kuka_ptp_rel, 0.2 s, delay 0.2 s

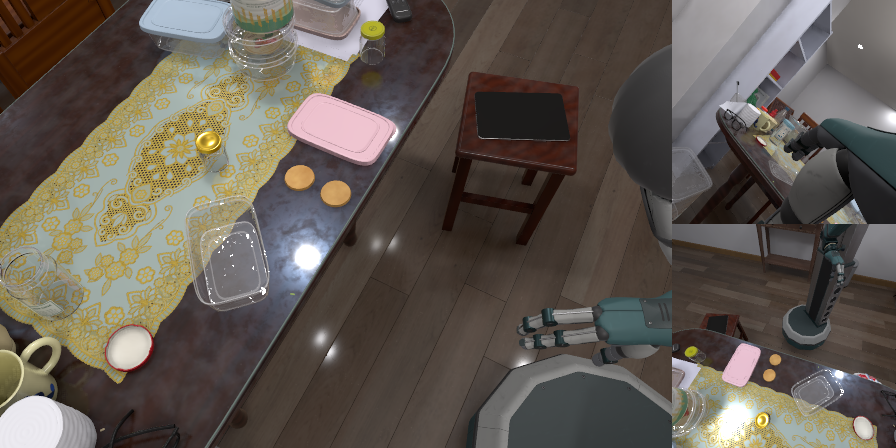R joints -70 101 128 -114 2, 140 272 198, 14 46 -88, 33 81 48, 96, tips 15 -12 123, 21 106 124, 4 106 125. Torso joints 965. Camera 19 569 840, 50 -11 -86, -27 -96 -4

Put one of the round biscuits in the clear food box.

PTP_REL {A1 2.97, A2 -1.83, A3 -0.58, A4 2.93, A5 0.02}
GRIP(78.2)
SET_thumb({thumb_x 0.0, thumb_y 11.0, thumb_z 1.0})
SET_index({index_x 0.0, index_y -13.5, index_z 1.2})
SET_middle({middle_x 0.0, middle_y -11.0, middle_z 0.0})
